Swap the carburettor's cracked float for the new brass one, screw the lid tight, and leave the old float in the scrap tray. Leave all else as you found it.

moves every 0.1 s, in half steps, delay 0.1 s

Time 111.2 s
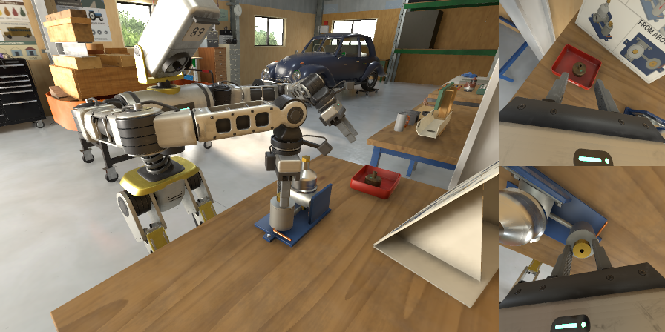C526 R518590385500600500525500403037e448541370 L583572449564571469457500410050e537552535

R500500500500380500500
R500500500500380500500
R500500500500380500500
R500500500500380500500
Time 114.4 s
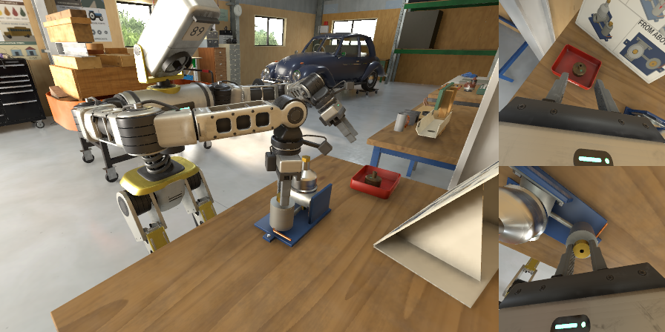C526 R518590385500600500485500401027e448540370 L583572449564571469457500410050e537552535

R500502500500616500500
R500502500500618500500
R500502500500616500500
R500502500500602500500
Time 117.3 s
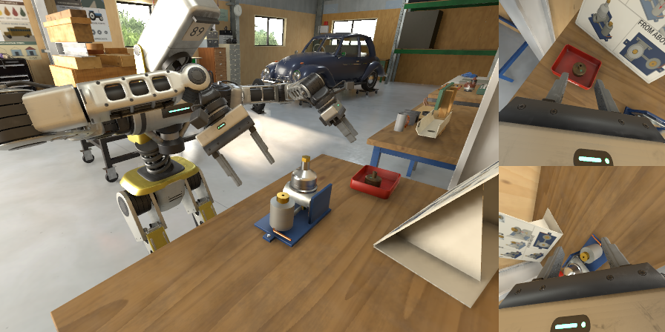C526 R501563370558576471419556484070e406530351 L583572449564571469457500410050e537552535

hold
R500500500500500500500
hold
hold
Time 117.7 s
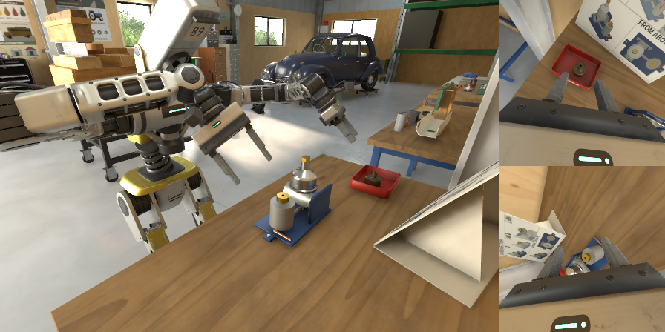C526 R500562369560574470420558484070e405530350 L583572449564571469457500410050e537552535

hold
hold
hold
hold
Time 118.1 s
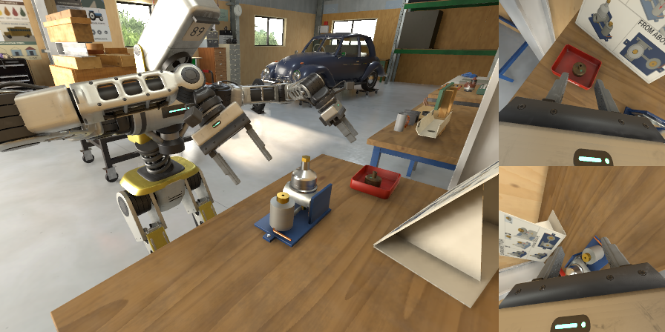C526 R500562369560574470420558484070e405530350 L583572449564571469457500410050e537552535

hold
hold
hold
hold
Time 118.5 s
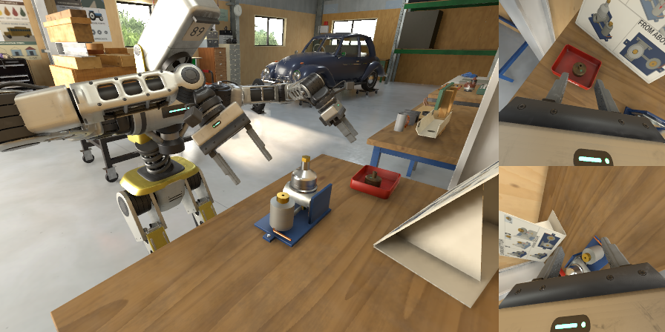C526 R500562369560574470420558484070e405530350 L583572449564571469457500410050e537552535

done
